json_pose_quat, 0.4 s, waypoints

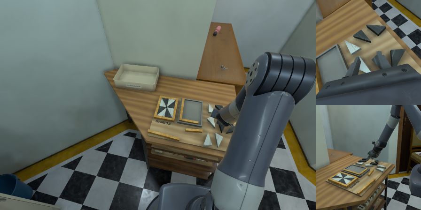R 564 -114 76, 60 -22 -77, -35 -94 -1, 52. Base. Camera 18 166 750, 65 11 -76, 16 -99 0
{"arm": {"position": [0.564, -0.114, 0.076], "rotation": [0.057, 0.925, -0.171, 0.333], "gripper": 0.052}, "base": [0.000, 0.000, 0.000]}

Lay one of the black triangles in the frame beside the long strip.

{"arm": {"position": [0.558, -0.137, 0.066], "rotation": [0.065, 0.921, -0.195, 0.332]}}
